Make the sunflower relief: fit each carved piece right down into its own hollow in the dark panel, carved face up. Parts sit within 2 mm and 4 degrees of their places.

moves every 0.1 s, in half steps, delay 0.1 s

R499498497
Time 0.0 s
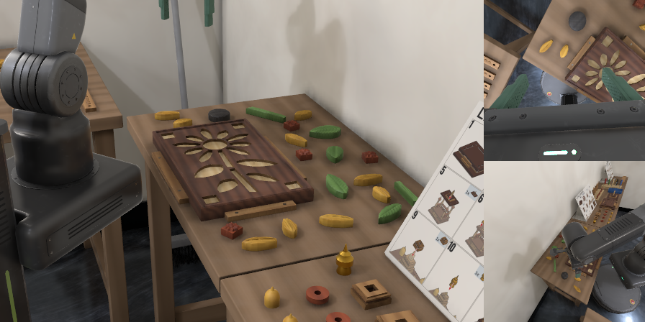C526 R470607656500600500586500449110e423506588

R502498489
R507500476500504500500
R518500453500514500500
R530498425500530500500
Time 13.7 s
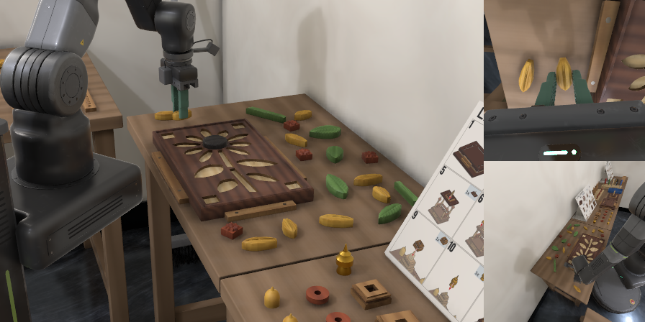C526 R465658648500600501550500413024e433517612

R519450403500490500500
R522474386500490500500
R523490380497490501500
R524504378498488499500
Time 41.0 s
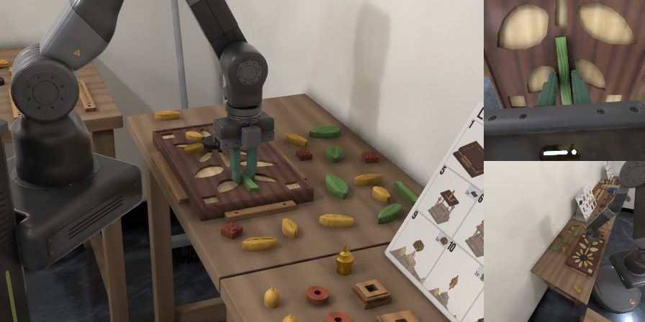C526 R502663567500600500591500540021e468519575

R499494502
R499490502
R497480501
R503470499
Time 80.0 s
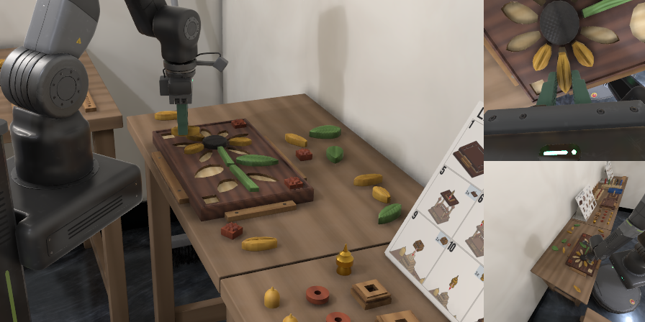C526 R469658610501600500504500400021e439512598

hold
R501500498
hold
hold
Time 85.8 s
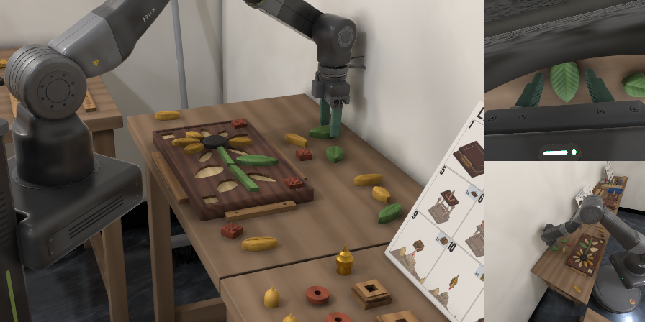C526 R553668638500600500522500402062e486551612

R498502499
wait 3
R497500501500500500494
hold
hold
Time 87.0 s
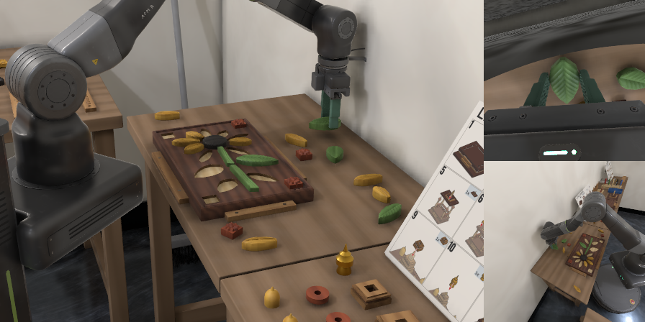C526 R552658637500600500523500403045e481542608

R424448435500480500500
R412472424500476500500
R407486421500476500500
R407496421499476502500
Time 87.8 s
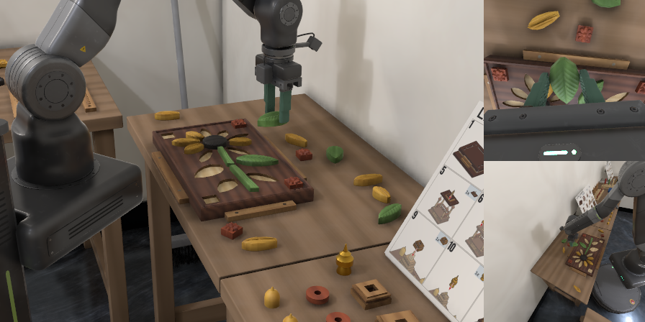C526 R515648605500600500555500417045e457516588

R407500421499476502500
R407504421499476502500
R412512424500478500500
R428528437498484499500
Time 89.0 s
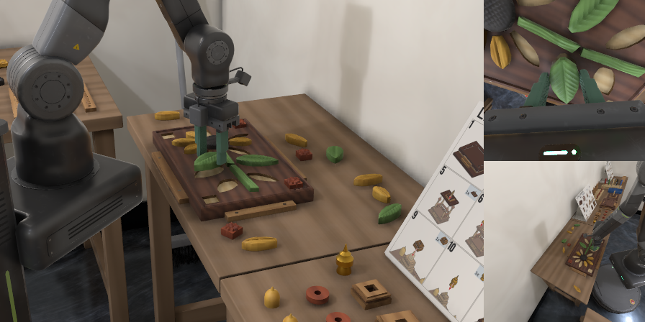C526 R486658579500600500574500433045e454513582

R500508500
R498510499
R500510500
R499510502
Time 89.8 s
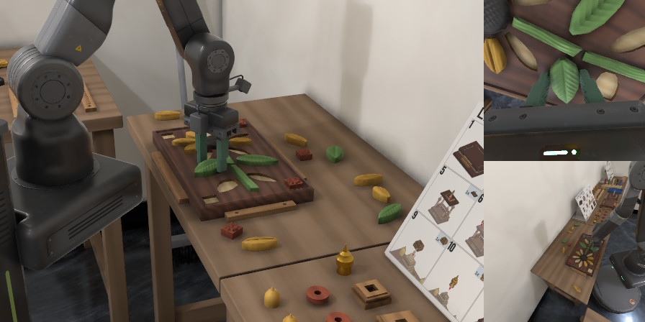C526 R486663579500600500574500433045e459516585

hold
hold
R498500499501500498514
R498500499501500498507
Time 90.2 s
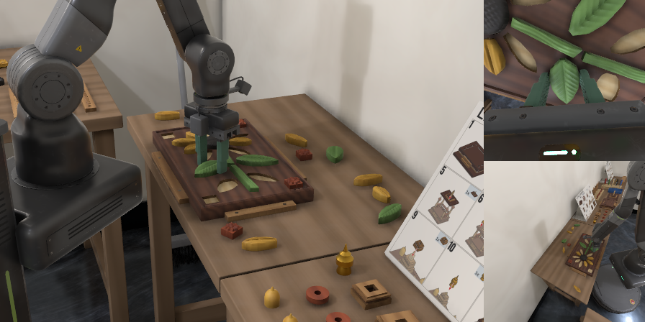C526 R486663579500600500574500433045e459516585

R498500499500500500500
hold
R499498502
hold
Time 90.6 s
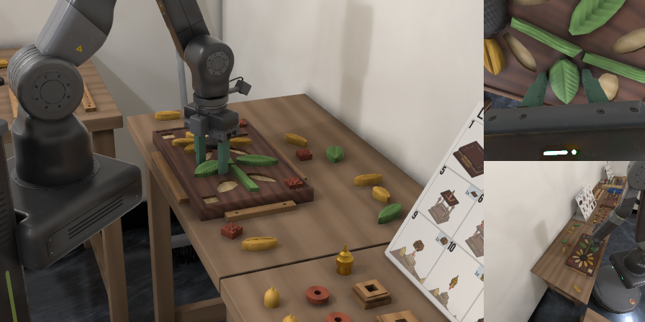C526 R486663579500600500574500433052e460516585

R498494499
R498490499
R498478499
R505466499
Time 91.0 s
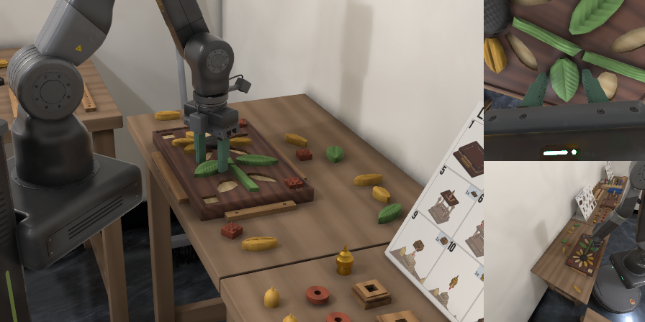C526 R486661579500600500574500433052e457514583

R529452486
R556446475500500500492
R583460465
R598480458500502500500
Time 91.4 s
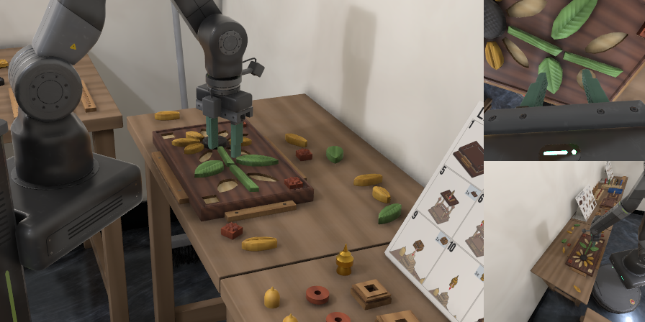C526 R497651574500600500574500433052e453511575

R606492453
R609496452
R608500454498502499500
R605500454
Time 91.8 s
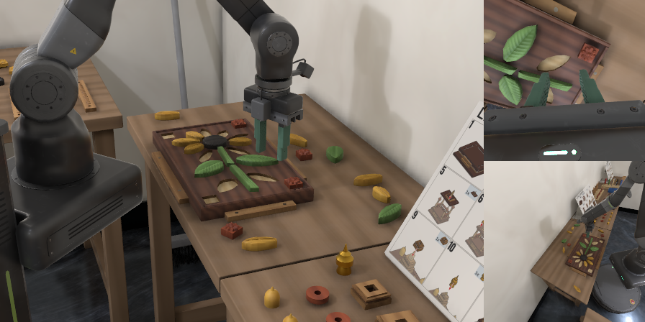C526 R521650564499600500573501432044e466517570

R605498454
R608498454499502497500
R608500454
R605500454500502500500
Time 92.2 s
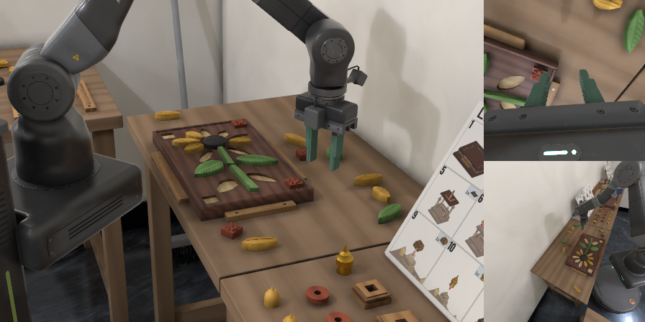C526 R545650553500600500572500431044e480526565

R603506453
R599514456
R581526464499502497500
R558536476
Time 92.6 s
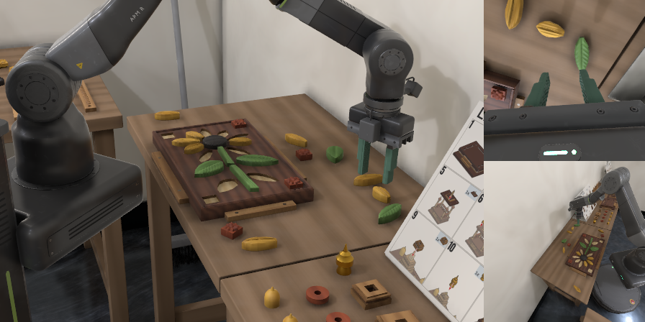C526 R567653544499600500571501430044e494540560

R530536487
R509528496
R500512500
hold
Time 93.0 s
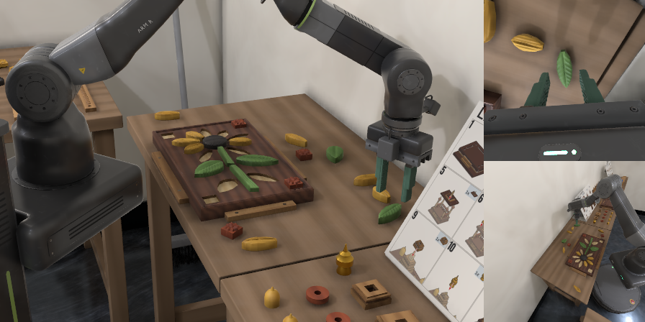C526 R571660542500600500571500430044e498546559

hold
R497514498500498500500
R497528498
R498534499
R498530499
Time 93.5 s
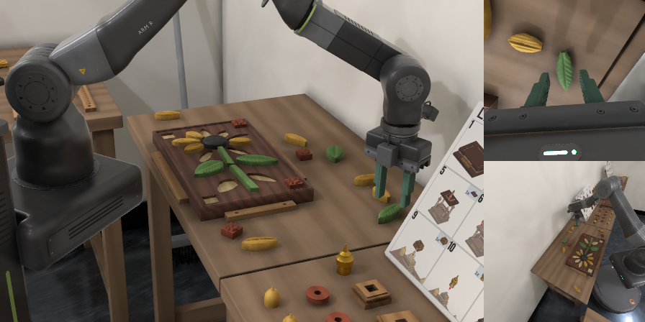C526 R571664542500600500572500430044e500548559

R497522501
R497510501500500500478
R497504501
R498502499
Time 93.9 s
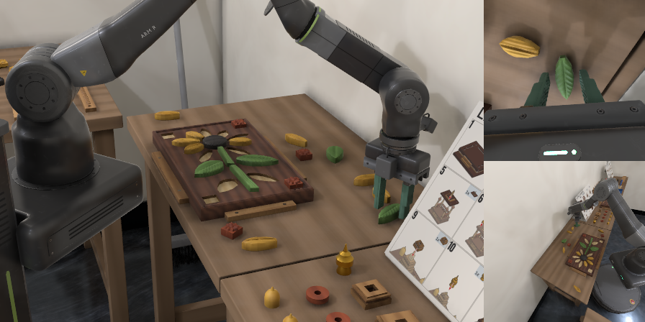C526 R571668542500600500572500430044e501550559

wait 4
R497498501500500500494
hold
hold
hold
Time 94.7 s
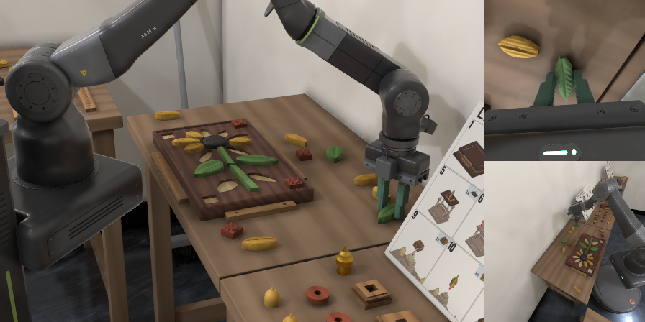C526 R571669542499600500572500430027e502550559

R500482500
R497462501501498498500
R489434503501490498500
R479418509500480500500
R459428518499460502500
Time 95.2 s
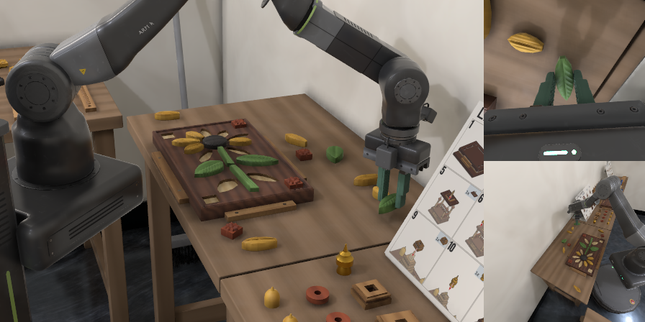C526 R570658543500600501576500434027e496542560

R443450527500444500500
R434470531500438500500
R431482532500438500500
R430492533500438500500
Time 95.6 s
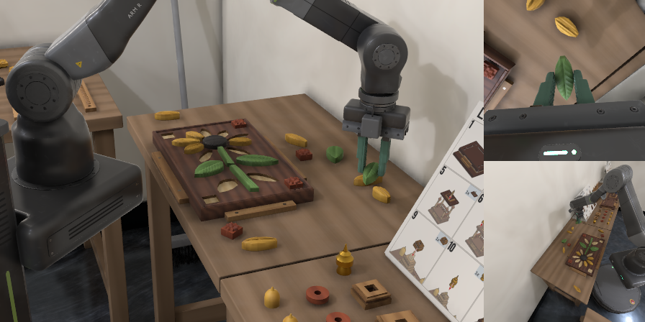C526 R557649549500600500596500471027e485531563

R428496532500438500500
R428498532500436500500
R428498532500436500500
R428498532500438500500
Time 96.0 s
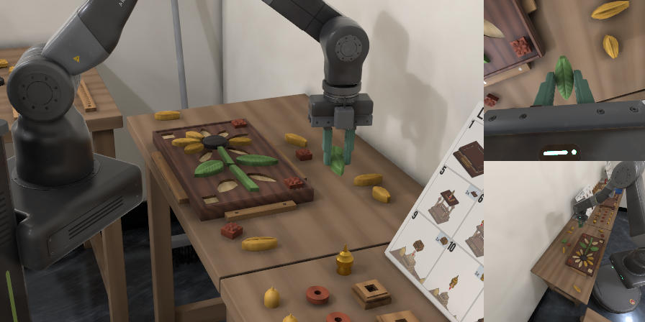C526 R542648556500600500598500519027e476523567

R430498533500438500500
R430500533499438502500
R428502532499438502500
R428506532500438500500
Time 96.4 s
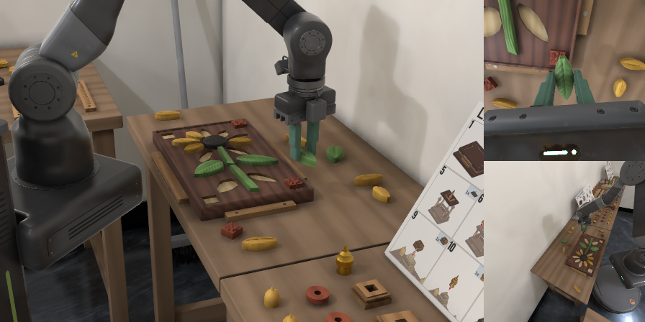C526 R527648563500600500578500562027e467517570

R431514532502440501500
R439528529502452501500
R451540525500468500500
R471538514500486500500
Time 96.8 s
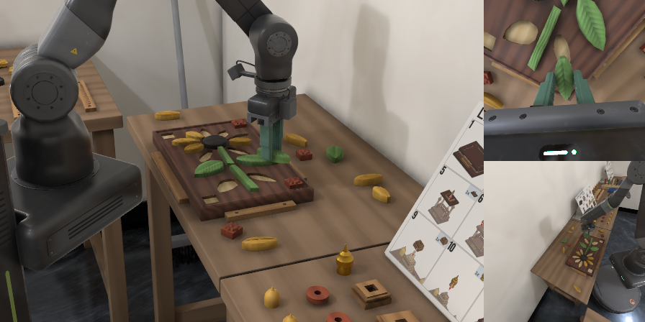C526 R513653570500600500548500588027e464516575

R489530503
R498516499
hold
R497500501
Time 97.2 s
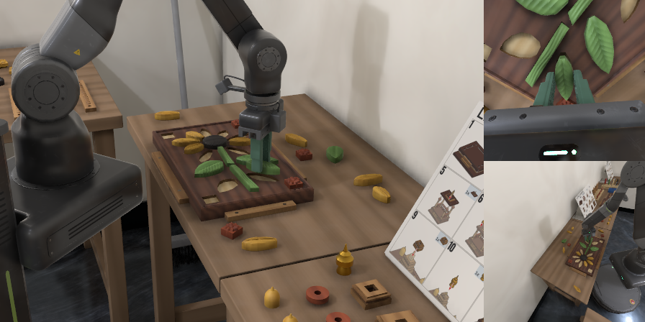C526 R511659571500600500544500590027e467518576

hold
hold
hold
R498500499500498500500
R498504499
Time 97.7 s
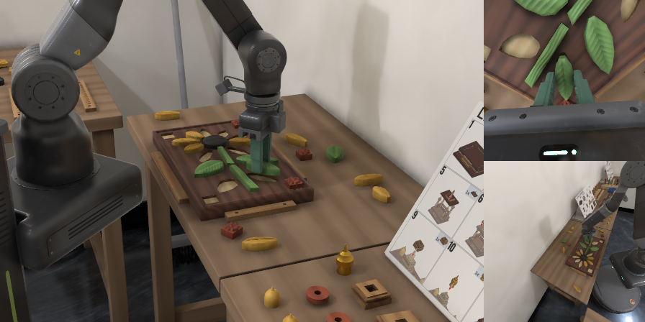C526 R511659571500600500544500590027e467519576

R497508501
R497510501
R497510501
R498510499
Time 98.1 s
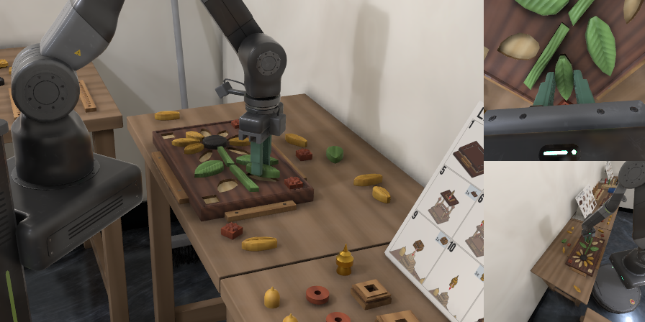C526 R510661571500600500544500590027e469520576

R498510499
R497510501
R497508501
hold
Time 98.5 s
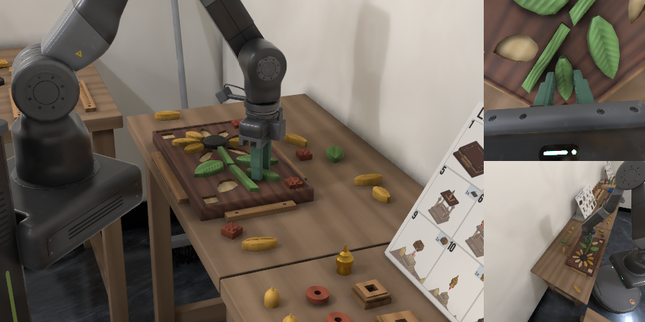C526 R510664571500600500544500590027e471521577

hold
R500500500500500500515
R500498500500500500507
hold
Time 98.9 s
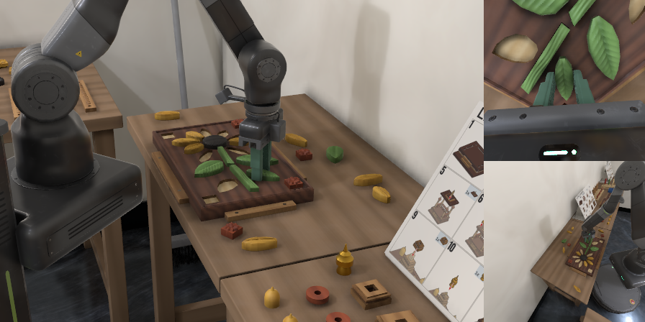C526 R511664571499600500544500590027e471521577

hold
R497498501
R497496501
R497494501
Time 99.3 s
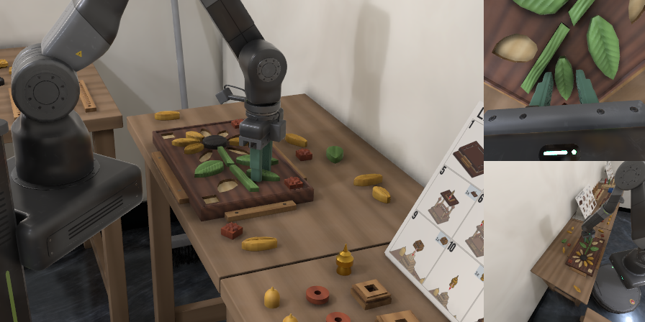C526 R511663571500600500544500590034e471521577

R498490499
R498476499
R505462499500502500500
R535448495500512500500
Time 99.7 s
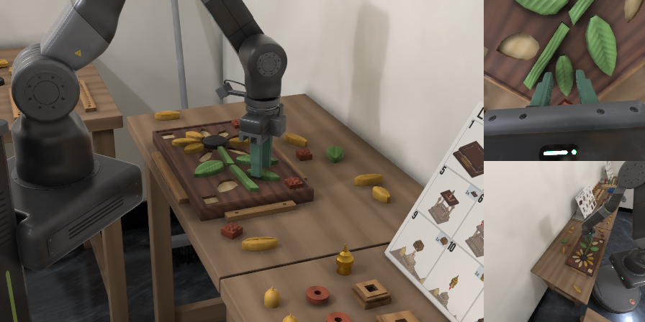C526 R511658571500600500544500590034e467518576

R572444488500522500507
R598460483500532500500
R615482481500538500500
R622494480498540499500
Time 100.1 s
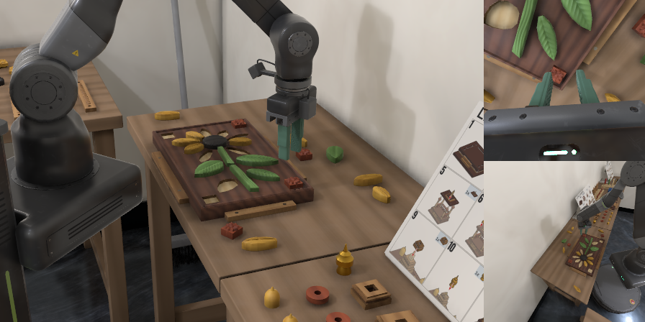C526 R531650567499600500563500577041e472521572

R622498480498540499500
R620504479501540498500
R618510480501538498500
R600524484499532497500
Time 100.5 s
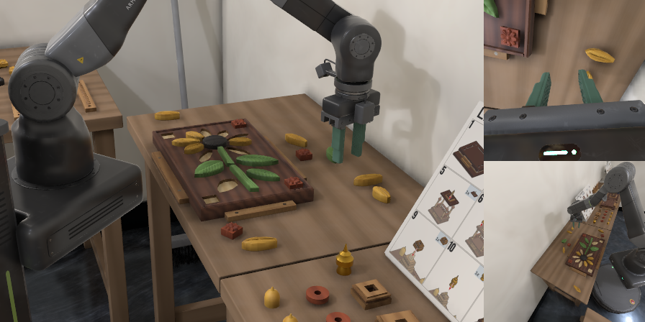C526 R559651563499600500584500555041e487534570

R573536489499522497500
R538538494500510500500
R511530497
R498516499499500497500
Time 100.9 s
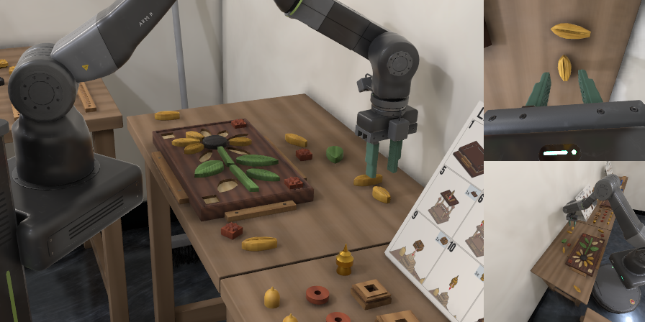C526 R569658561499600500589501546041e495543570

R498504499
hold
hold
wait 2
R496512500
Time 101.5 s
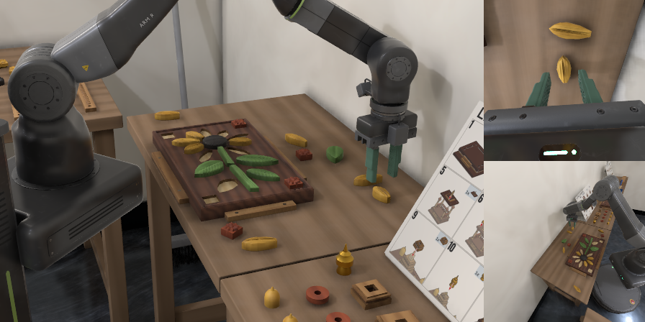C526 R569660561500600500589500546041e496544570

R497526498500502500500
R498532499
R498530499
R497522501
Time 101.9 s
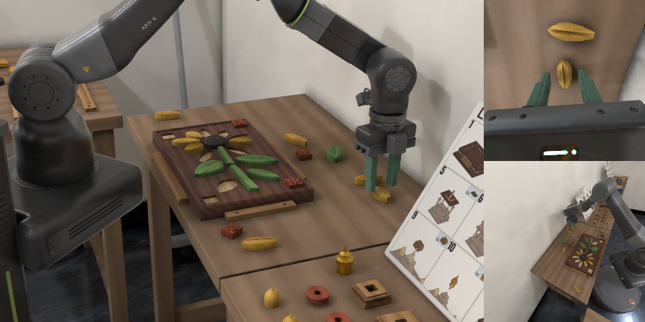C526 R569665561500600500589500545041e498546570

R497512501500500500478
R498504499
R498502499
hold
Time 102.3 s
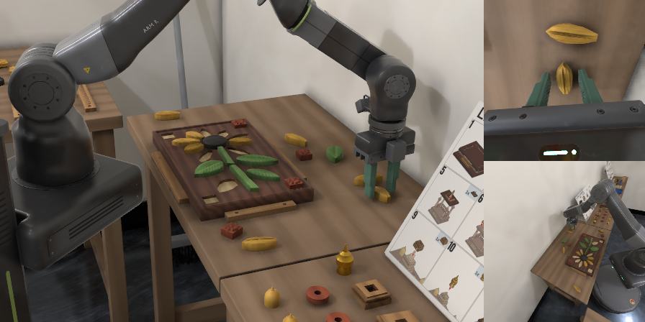C526 R569668561500600500589500545041e500548570

hold
hold
hold
R498498499500500500493
R498498499500500500504
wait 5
R497496498
hold
